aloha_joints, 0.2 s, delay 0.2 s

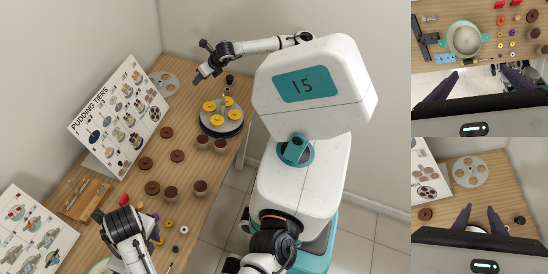R joints 106 74 -102 111 -110 77 -117, 525 -417 139, 47 -18 -87, -40 -92 -2, 47. L joints 130 75 -98 111 112 -115 40, 346 379 262, 0 0 -100, 0 -100 0, 128. Torso joints 300. Base. Camera 110 541 1123, 22 -55 -80, -92 -38 1
[2.269, 1.313, -1.703, 1.930, 1.949, -2.009, 0.690, 1.00, 1.851, 1.286, -1.772, 1.933, -1.928, 1.336, -2.036, 0.37, 0.300, 0.000, 0.000, 0.000]

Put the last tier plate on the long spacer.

[2.264, 1.317, -1.706, 1.935, 1.945, -2.003, 0.689, 1.00, 1.743, 1.131, -1.820, 1.616, -1.975, 1.060, -2.197, 0.37, 0.303, 0.000, 0.000, 0.000]
